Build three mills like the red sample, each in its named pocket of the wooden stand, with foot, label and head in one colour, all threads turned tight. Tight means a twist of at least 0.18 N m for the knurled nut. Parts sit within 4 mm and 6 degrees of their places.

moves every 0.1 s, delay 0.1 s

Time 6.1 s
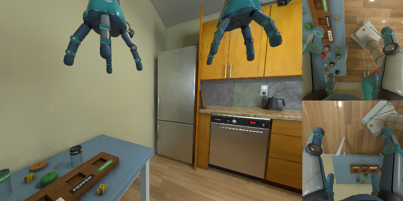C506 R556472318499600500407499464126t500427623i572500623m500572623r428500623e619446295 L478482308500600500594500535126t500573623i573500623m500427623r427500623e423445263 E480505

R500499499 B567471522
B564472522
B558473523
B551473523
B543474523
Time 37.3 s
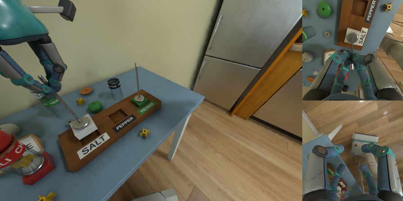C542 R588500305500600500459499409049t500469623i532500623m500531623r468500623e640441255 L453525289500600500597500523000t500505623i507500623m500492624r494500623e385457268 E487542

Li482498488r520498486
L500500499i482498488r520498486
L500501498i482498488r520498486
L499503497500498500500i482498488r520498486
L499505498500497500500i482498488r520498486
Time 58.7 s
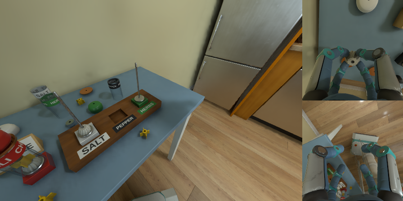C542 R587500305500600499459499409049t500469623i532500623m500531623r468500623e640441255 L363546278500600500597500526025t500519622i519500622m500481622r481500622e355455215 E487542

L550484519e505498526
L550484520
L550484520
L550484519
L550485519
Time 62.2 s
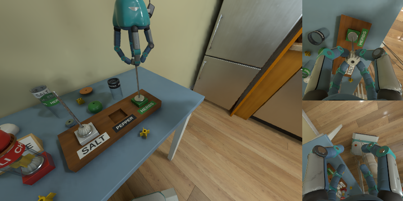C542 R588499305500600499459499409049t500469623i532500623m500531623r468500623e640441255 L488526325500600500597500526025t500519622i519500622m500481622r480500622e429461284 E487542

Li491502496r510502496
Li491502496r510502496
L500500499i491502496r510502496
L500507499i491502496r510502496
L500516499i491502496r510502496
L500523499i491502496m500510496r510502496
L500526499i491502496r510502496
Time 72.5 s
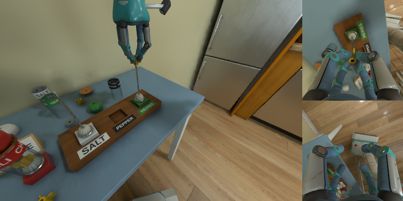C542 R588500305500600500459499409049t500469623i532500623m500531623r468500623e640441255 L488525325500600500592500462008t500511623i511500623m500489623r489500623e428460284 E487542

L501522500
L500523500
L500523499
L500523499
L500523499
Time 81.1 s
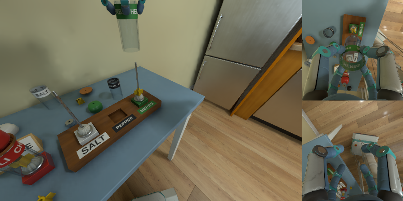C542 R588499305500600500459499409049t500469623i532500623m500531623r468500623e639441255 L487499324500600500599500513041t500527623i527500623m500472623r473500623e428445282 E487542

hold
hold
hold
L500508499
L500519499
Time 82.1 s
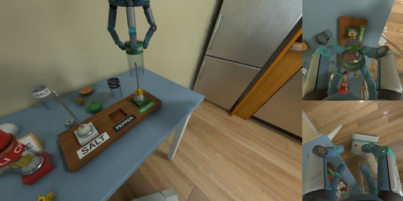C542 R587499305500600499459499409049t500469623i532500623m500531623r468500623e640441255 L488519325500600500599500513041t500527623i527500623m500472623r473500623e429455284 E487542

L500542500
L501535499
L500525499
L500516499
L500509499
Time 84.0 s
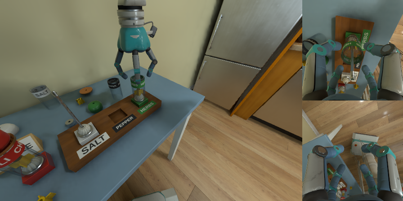C542 R588499305500600499459499409049t500469623i532500623m500531623r468500623e640441255 L488538325500600500599500515061t500537623i537500623m500463623r463500623e430465285 E487542

L495458500500492500500
L482471501500492500500
L468487503500491500500
L456503504500490500500
L451513504500490500500
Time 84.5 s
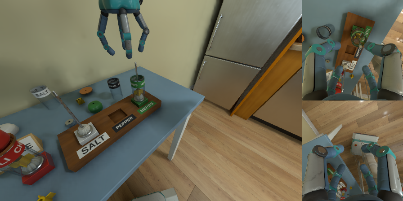C542 R587499305500600500459499409049t500469623i532500623m500531623r468500623e639441255 L481519326500600500595500531063t500538623i539500623m500461623r461500623e422455284 E487542

L451519504500490500500e467506493
L452522504500490501500
L453524504500489500500
L453526504500489500500
L453527504500490500500
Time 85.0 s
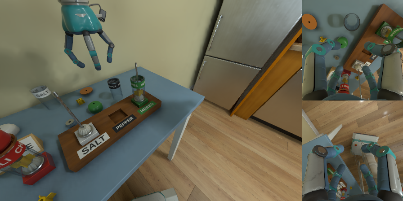C542 R588499305500600500459499409049t500469623i532500623m500531623r468500623e640441255 L457528328500600500588500547063t500538623i539500623m500461623r461500623e404459279 E487542

L455528504500490500500
L457530504500489501500
L459532503500489501500
L465535503500490500500
L472535502500491500500
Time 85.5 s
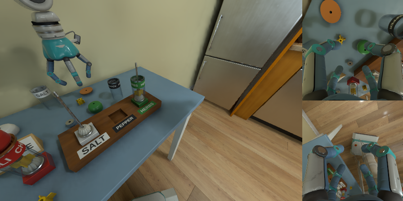C542 R588499305500600499459499409049t500469623i532500623m500531623r468500623e640441255 L431546331500600500576500565063t500538623i539500623m500461623r461500623e393468274 E487542

L483529501501493500500
L492520500501495500500
L498509500
L501502499
hold
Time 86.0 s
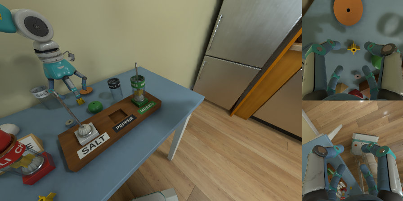C542 R588499305500600500459499409049t500469623i532500623m500531623r468500623e640441255 L422560332500600500568500574063t500538623i539500623m500461623r461500623e392477273 E487542

hold
L501504499t500497500i496500500m500504500r504500500
L502511499t500489500i488500500m500512500r512500500
L502517499
L501518499t500489500i488500500m500512500r512500500
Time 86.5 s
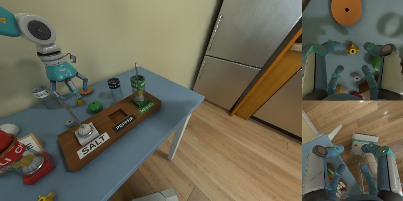C542 R588499305500600500459499409049t500469623i532500623m500531623r468500623e640441255 L423563332500600500568500574057t500535623i535500623m500465623r465500623e393479273 E487542

L500515499t500498500i495500499m500505499r505500499
L499509499t500498500i498500500m500502500r502500500
L500504499t500498500i497500499m500503499r503500499
Lt500493498i491500497m500509497r509500497
Lt500499500i498500500m500502500r502500500
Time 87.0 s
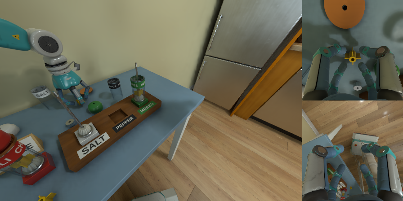C542 R588499305500600499459499409049t500469623i532500623m500531623r468500623e640441255 L423570332500600500568500574038t500526623i526500623m500474623r474500623e395483273 E487542

Lt500496498i493500498m500507498r507500498
Lt500501501i502500501m500498501r498500501
Lt500499501i500500501m500500501r500500501
Lt500499502i499500502m500501502r501500502
Lt500497501
Lt500496501i497500501m500503501r503500501
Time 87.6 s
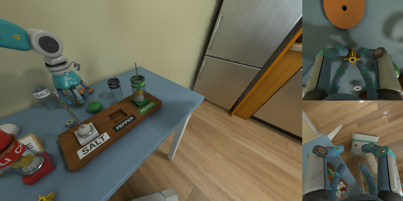C542 R588499305500600499459499409049t500469623i532500623m500531623r468500623e640441255 L423570332500600500568500573029t500522623i521500622m500479622r479500622e395483273 E487542

Lt500495500i495500500m500505500r505500500
Lt500494500i495500500m500505500r505500500
Lt500494500i494500500m500505500r506500500
Lt500494500i495500500m500505500r505500500
Lt500494500i494500500m500505500r506500500
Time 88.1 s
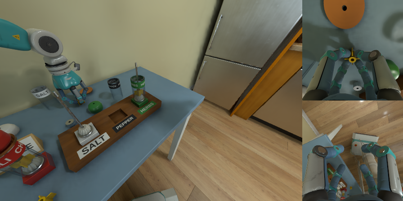C542 R588499305500600499459499409049t500469623i532500623m500531623r468500623e640441255 L423570332500600500568500574015t500513624i514500623m500485623r486500623e395483273 E487542

Lt500494500i494500500m500506500r506500500
Lt500497498i496500498m500504498r504500498
L500498499t500493496i490500494m500511494r510500494
L500493499t500489492i484500489m500517489r516500489
L501484498t500488493i483500490m500518489r517500490
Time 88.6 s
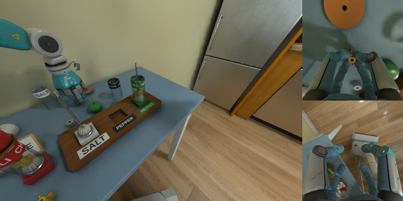C542 R587499305500600499459499409049t500469623i532500623m500531623r468500623e640441255 L423569332500600500568500574010t500510624i511500623m500487624r489500623e395483273 E487542

L506473493
L510466486i484500491m500517490r516500491
L514461480
L517460475
L519460473e489468494
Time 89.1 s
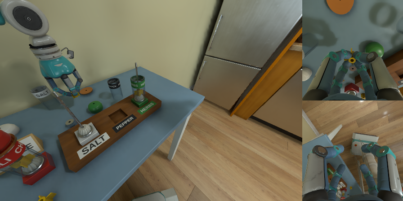C542 R588499305500600499459499409049t500469623i532500623m500531623r468500623e640441255 L428554326500600500568500574009t500510623i511500623m500488623r489500623e389473271 E487542

L520461472e491471495
L520461471e492474493
L520463470e495476494
L521462471e496476494
L521463471
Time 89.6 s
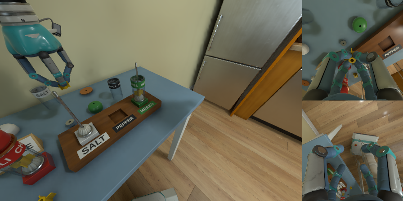C542 R587500305500600499459499409049t500469623i532500623m500531623r468500623e640441255 L438533310500600500568500574009t500510623i511500623m500488623r489500623e384457268 E487542

L521463471
L521465470
L521468471
L519474473
L515485479
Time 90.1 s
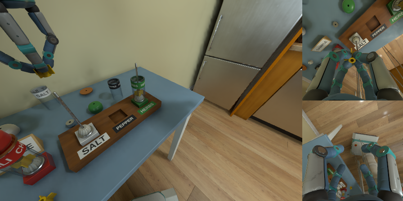C542 R588500305500600499459499409049t500469623i532500623m500531623r468500623e640441255 L449516295500600500568500574008t500510623i511500623m500488623r489500623e384446265 E487542

L510495486
L505500493
hold
hold
L500507499
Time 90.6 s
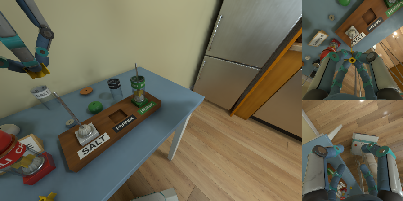C542 R588500305500600499459499409049t500469623i532500623m500531623r468500623e640441255 L453514289500600500568500574008t500510623i511500623m500488623r489500623e386444266 E487542

L501515499
L501518499
L500517500e501507503
L500513499
L500507499
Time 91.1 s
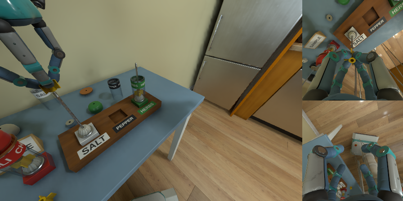C542 R588500305500600499459499409049t500469623i532500623m500531623r468500623e640441255 L453522289500600500568500574008t500510623i511500623m500488623r489500623e386447267 E487542

L500503499
Lt500490494i484499491r516499491
Li484499491r516499491
Li484499491r516499491
L500500500i484499491m500518489r516499491
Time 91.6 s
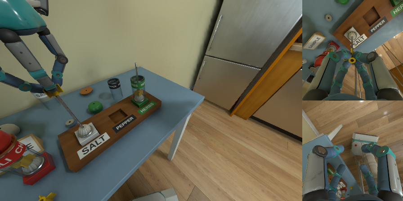C542 R588500305500600500459499409049t500469623i532500623m500531623r468500623e640441255 L453524289500600500568500574009t500510623i511500623m500488623r489500623e386448268 E487542

L500505500i484499491r516499491
L500512499i484499491m500517490r516499491
L500519499i484499491r516499491
L500523499i484499491r516499491
L500523499i484499491r516499491
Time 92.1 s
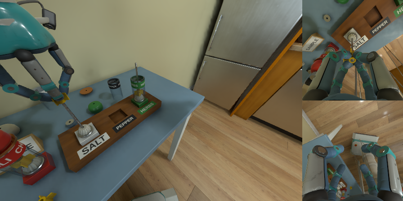C542 R588500305500600500459499409049t500469623i532500623m500531623r468500623e640441255 L453530289500600500568500574008t500510623i511500623m500489623r489500623e387452269 E487542

L500523499i484499491r516499491
L501524499i484499491r516499491
L501523499i484499491r516499491
L500518500i484499491r516499491
L500512499i484499491r516499491
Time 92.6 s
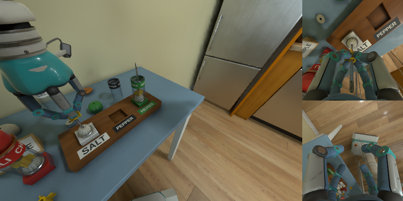C542 R588500305500600500459499409049t500469623i532500623m500531623r468500623e640441255 L453542289500600500568500574008t500510623i511500623m500489623r489500623e388461271 E487542

L500506499i484499491r516499491
Li484499491r516499491
Li484499491r516499491
Li484499491r516499491
Lt500492495i488499493m500513493r512499493
Lt500497499i496500498m500504498r504500498
Lt500501500i501500500m500499500r499500500
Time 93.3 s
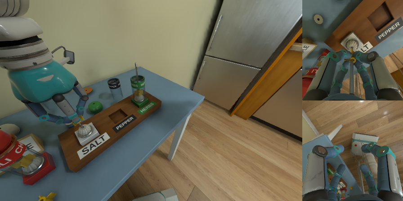C542 R588500305500600500459499409049t500469623i532500623m500531623r468500623e640441255 L453546289500600500568500574009t500510623i511500623m500488623r489500623e388463271 E487542

Lt500502500i502500500m500498500r498500500
Lt500503500i503500500m500497500r497500500
Lt500504500i504500500m500496500r496500500
L500498500t500512500i512500500m500488500r488500500
L500492500t500519500i519500500m500481500r481500500
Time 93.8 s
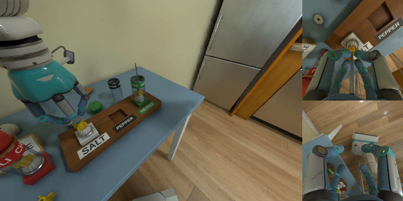C542 R588500305500600499459499409049t500469623i532500623m500531623r468500623e640441255 L453546289500600500568500574017t500515623i515500623m500484623r485500623e388463271 E487542

L500483499t500522500i522500500m500479500r478500500
L500471499e498478497
L500462499500501500500
L501455499
L499453500500501500500
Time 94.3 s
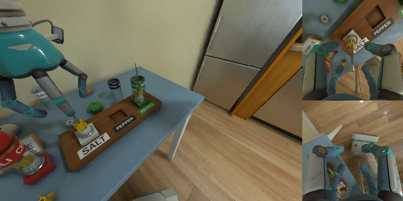C542 R588500305500600500459499409049t500469623i532500623m500531623r468500623e640441255 L453533289500600500568500573062t500538623i538500623m500463623r462500623e387455270 E487542

L490461506500502500500
L481473512
L469488519
L461500525500501501500
L458509527
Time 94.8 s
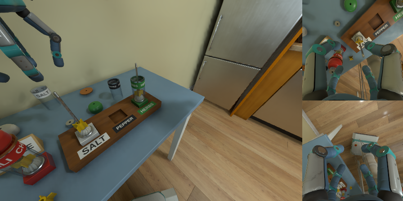C542 R587500305500600499459499409049t500469623i532500623m500531623r468500623e639441255 L443519296500600500570500572064t500539623i538500623m500462623r461500623e381446263 E487542

L458513527500502500500
L458516526
L459517525500501500500
L459518525500501500500
L460520526500502501500
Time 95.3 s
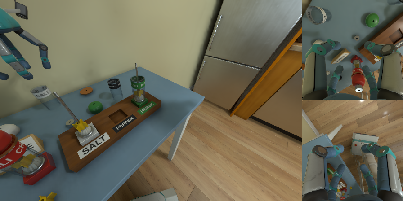C542 R588500305500600500459499409049t500469623i532500623m500531623r468500623e640441255 L423526310500600500571500570064t500539623i538500623m500462623r461500623e375453258 E487542

L461521525
L462522524501501500500
L464523523501501500500
L469523520
L479519513500501500500
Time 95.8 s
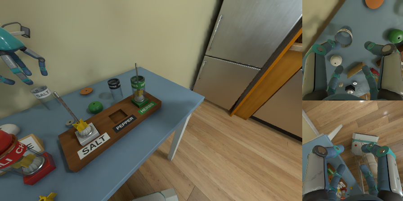C542 R587500305500600500459499409049t500469623i532500623m500531623r468500623e640441255 L400539325500600500573500568064t500539623i539500623m500462623r461500623e375462260 E487542

L489515507
L496508502
hold
hold
hold
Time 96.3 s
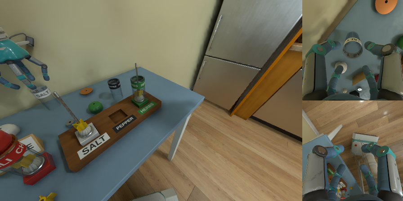C542 R588500305500600500459499409049t500469623i532500623m500531623r468500623e640441255 L396545328500600499574500568064t500539623i539500623m500462623r461500623e377467262 E487542

hold
L500504500
L500511500
L501517499
L501519500e505508504
L500515500
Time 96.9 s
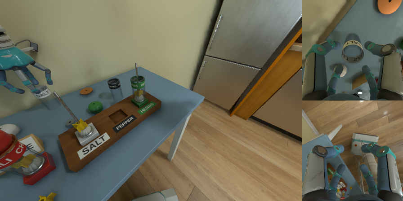C542 R587500305500600499459499409049t500469623i532500623m500531623r468500623e640441255 L396551328500600499574500568064t500539623i539500623m500462623r461500623e378470262 E487542

L500509500
L500504499
hold
hold
hold
L500499499500501500500t500491500i491500500m500509500r509500500
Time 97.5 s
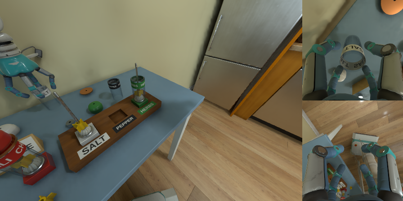C542 R588500305500600500459499409049t500469623i532500623m500531623r468500623e640441255 L396555328500600500574500568064t500539623i539500623m500462623r461500623e379472263 E487542

Lt500487500i488500500m500512500r512500500
Lt500487500i488500500m500512500r512500500
Lt500494500i493500500m500506500r507500500
Lt500495498i494500498m500507498r506500498
Lt500491496i488500495m500514495r512500495
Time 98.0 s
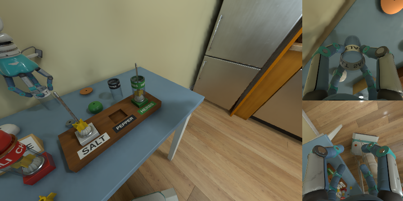C542 R588500305500600500459499409049t500469623i532500623m500531623r468500623e640441255 L396555328500600500574500567044t500528624i529500624m500470624r471500624e379472263 E487542

Lt500488495i483500493m500518493r517500493
Li484500494r516500494
Li485500494
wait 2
L501497500
L501490499
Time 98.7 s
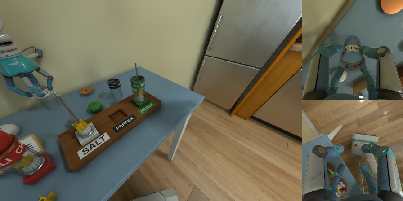C542 R588500305500600499459499409049t500469623i532500623m500531623r468500623e640441255 L396555328500600499574500567042t500527623i527500623m500472623r472500623e379472263 E487542

L502482498
L509473493
L518466488
L525462483
L530461480
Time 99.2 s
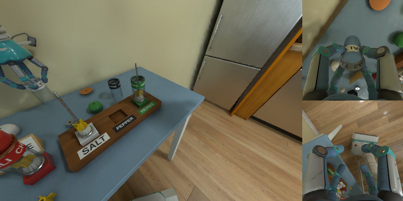C542 R588500305500600499459499409049t500469623i532500623m500531623r468500623e640441255 L400545325500600500574500567042t500527623i527500623m500472623r472500623e376465261 E487542

L532461479
L533462478500500500500
L534464477
L534464477
L534464477
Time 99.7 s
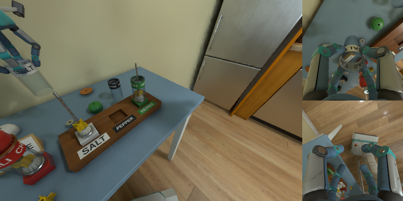C542 R588500305500600499459499409049t500469623i532500623m500531623r468500623e640441255 L417525314500600500574500567042t500527623i527500623m500472623r472500623e374453257 E487542

L534465477e507477500
L536466476
L536467476
L537468475
L537471475
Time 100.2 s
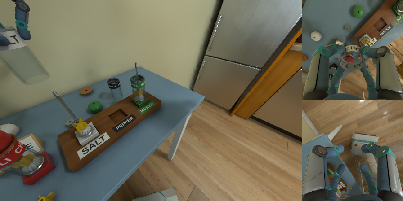C542 R588499305500600499459499409049t500469623i532500623m500531623r468500623e639441255 L437505300500600500574500567042t500527623i527500623m500472623r472500623e378441258 E487542

L535480477
L531489480
L521501486
L510509493
L503508497
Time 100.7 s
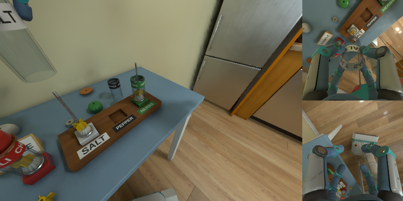C542 R588500305500600500459499409049t500469623i532500623m500531623r468500623e639441255 L452499290500600500574500567042t500527623i527500623m500472623r472500623e385435262 E487542

hold
L500499499
hold
L500501499
L500508500
L500518500
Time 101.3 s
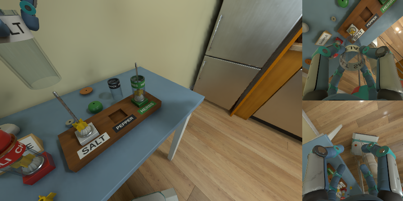C542 R588500305500600500459499409049t500469623i532500623m500531623r468500623e640441255 L453502289500600500574500567042t500527623i527500623m500472623r472500623e386436263 E487542

L500531499
L500540499e502519509
L500544500
L500544500
L500544499i486499495m500517493r515499494
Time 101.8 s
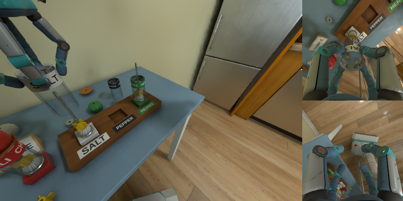C542 R588499305500600499459499409049t500469623i532500623m500531623r468500623e640441255 L453522289500600499574501567042t500527623i527500623m500472623r472500623e387445267 E487542

L500542499
L500535499
L500526499
L500516499
L501509499
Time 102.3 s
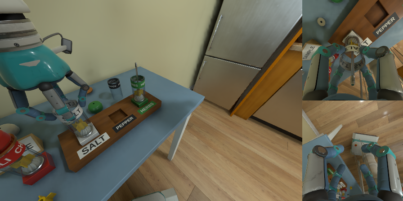C542 R588499305500600500459499409049t500469623i532500623m500531623r468500623e640441255 L452541289500600499574500567042t500527623i527500623m500472623r472500623e388458271 E487542

L501504499
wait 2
Lt500492497i489499496m500513495r511499496
Lt500497499i496500499m500505499r504500499
Lt500501500i501500500m500499500r499500500
Lt500502500i502500500m500498500r498500500
Lt500503500i503500500m500497500r497500500
